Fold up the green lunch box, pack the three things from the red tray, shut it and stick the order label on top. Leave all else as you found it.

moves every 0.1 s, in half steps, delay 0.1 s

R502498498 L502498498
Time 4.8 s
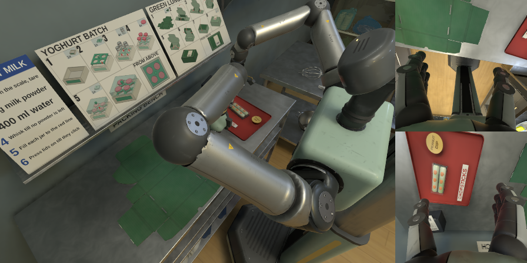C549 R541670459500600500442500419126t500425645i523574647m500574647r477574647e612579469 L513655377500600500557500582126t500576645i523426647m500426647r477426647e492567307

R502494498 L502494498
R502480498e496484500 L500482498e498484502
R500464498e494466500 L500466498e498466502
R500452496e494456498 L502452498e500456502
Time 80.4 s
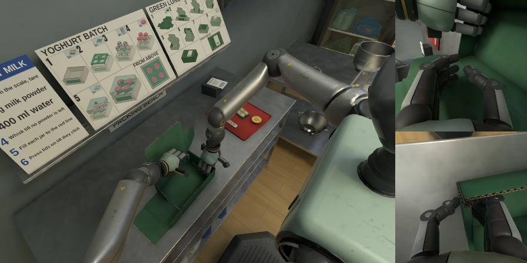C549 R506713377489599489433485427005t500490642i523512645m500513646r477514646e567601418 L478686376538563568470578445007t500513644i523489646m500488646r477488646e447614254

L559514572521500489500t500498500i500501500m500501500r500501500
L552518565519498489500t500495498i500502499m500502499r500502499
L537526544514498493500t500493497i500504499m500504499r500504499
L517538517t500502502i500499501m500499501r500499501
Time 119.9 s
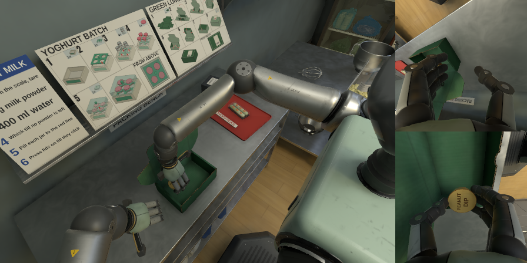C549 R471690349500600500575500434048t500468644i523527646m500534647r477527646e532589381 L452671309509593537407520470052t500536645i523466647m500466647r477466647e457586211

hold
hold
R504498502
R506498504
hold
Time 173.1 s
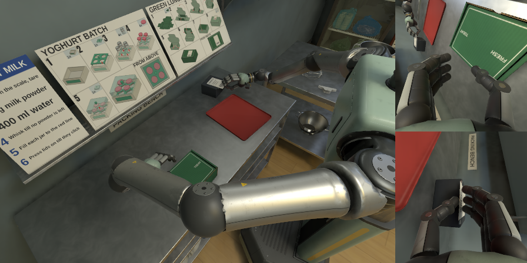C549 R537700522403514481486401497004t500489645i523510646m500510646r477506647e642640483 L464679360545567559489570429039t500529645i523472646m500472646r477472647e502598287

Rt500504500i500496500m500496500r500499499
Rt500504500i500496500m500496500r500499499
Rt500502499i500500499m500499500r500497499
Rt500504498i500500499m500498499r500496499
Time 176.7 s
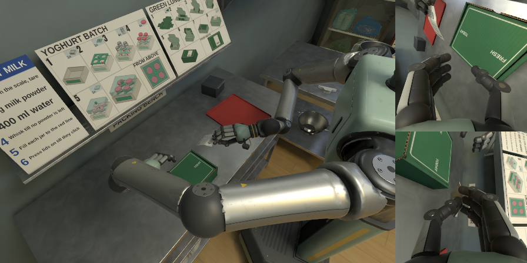C549 R514679392404527495473404511000t500493645i523504646m500508647r477502646e612654467 L464679360545567559489570429039t500529645i523472646m500472646r477472647e502598287

R451492419491500491500e434512440
R449494417491500491500e444514437 L498502500
R451494417491500489500e452516435 L494506500
R453496421489500489500e462518432 L494508500
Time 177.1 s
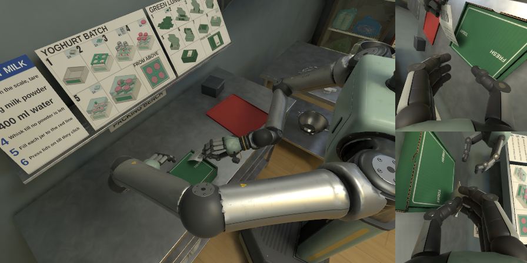C549 R501678370407535493464408518000t500493645i523504646m500508647r477502646e595658448 L463679360545567559489570429039t500529645i523472646m500472646r477472647e502599289

R455500427489500491500 L494508500
R469514450489498489500 L492506501
R485528477489498487500 L494506500
R498522494491500491500 L498504500500498500500
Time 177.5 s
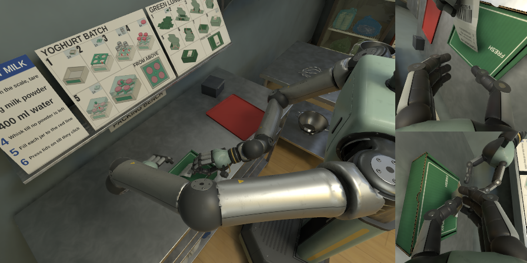C549 R492680356410543490456414525000t500493645i523504646m500508647r477502646e593664436 L461681360545567559489570430039t500529645i523472646m500472646r477472647e501600292

hold
hold
hold
hold
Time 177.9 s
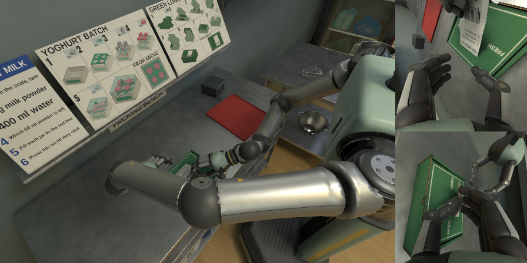C549 R491682356411545489454416527000t500493645i523504646m500508647r477502646e594665435 L460682360545567560490570429039t500529645i523472646m500472646r477472647e501601292

R502498502
Ri500499499 L506496502
L506496504
hold
hold
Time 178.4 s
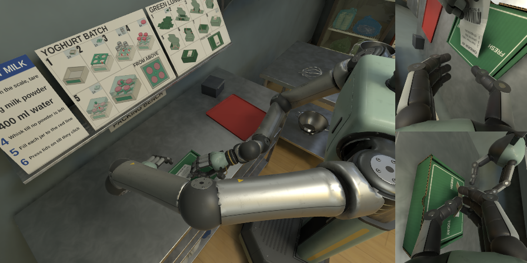C549 R491682356411545489454416527000t500493645i523503645m500508647r477502646e594665436 L461682360545567560490570429039t500529645i523472646m500472646r477472647e502600292

hold
R508512499502500502500 L523502523
R512524499502500504500 L545508545
R512528501 L553510553
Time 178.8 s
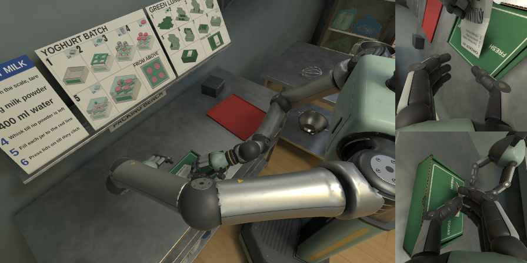C549 R492684356411545489454415526000t500493644i523503645m500508647r477502646e594665436 L463683363545567560490570429039t500529645i523472646m500472646r477472647e502601290

R508526501 L549508549500502500500
R506514500 L532504530
hold
R502498500
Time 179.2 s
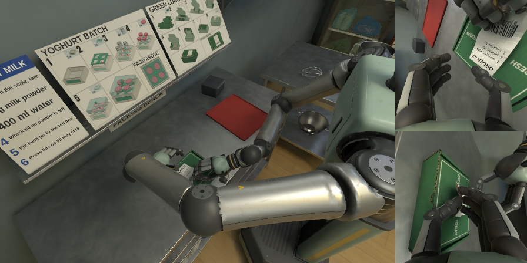C549 R493689356411544489455415526000t500493644i523503645m500508647r477502646e595666436 L471685372545567559489570429039t500529645i523472646m500472646r477472647e502603290

hold
hold
hold
R504498504
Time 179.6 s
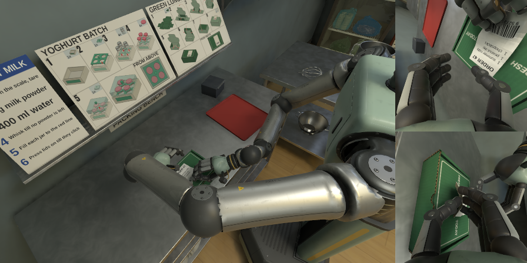C549 R493689356411544489455415526000t500493644i523503645m500508647r477502646e595666436 L471685371545567559489570429039t500529645i523472646m500472646r477472647e502603289

R506498504
hold
hold
L514510503
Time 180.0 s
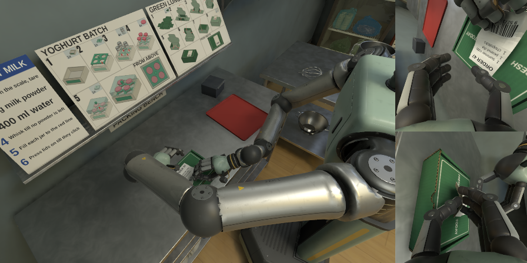C549 R493689356411544489455415526000t500493644i523503645m500508647r477502646e595666436 L471685371545567559489570430039t500529645i523472646m500472646r477472647e502603289

L524522504
L520522503
L514518503
L508520503
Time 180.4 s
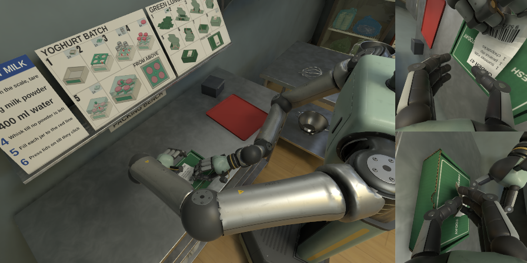C549 R493689356411544489455415526000t500493644i523503645m500508647r477502646e595666436 L474689372545567559489570430039t500529645i523472646m500472646r477472647e502606288

Rt500503499m500497499 L504522502
Rt500501500m500499500 L504514502
Rt500499500m500501500r500501500 L504506500
Ri500501500 Lt500505501
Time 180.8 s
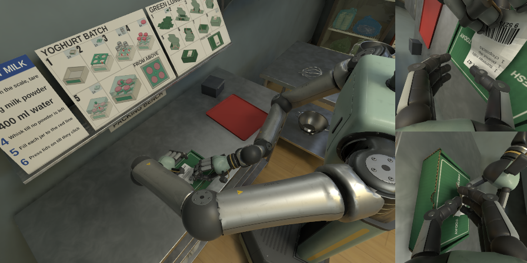C549 R493689356411544489455415526000t500492645i523503645m500508647r477502647e595666436 L475692372545567559489570429035t500525644i523472646m500472646r477472647e502608289

Rt500499500i500502500m500501500r500501500 Lt500506501
Rt500499500i500502500m500502500r500502500 Lt500507502
Rt500497500i500504500m500504500r500504500 Lt500508502
Rt500492500i500508501m500507500r500509500 Lt500509502
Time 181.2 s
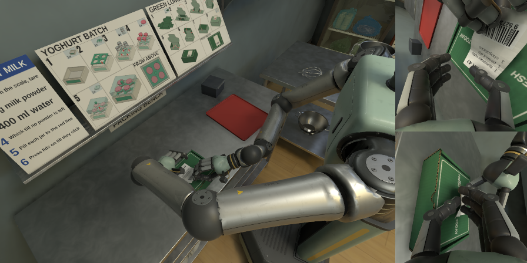C549 R493689356411544489455415526001t500491645i523505645m500509647r477504647e595666436 L475692372545567559489570430035t500525644i523472646m500472646r477472647e502608289

Rt500488499i500511501m500509500r500513500 Lt500509502
Rt500488499i500509501m500506500 Lt500510502
Rt500490499i500506501m500502500
Lt500511502
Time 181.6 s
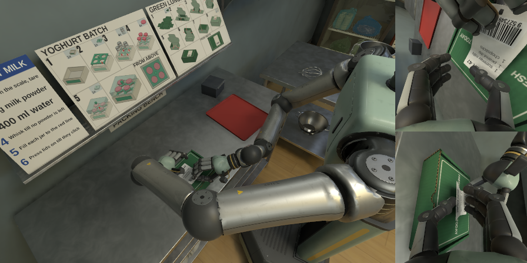C549 R493689356411544489455415526021t500479645i523515646m500517647r477516646e595666436 L475692372545567559489570430036t500526644i523472646m500472646r477472647e502608289

Lt500512502
Rt500499500
Rt500502500 L506504498t500513502
Rt500503500 L513504491
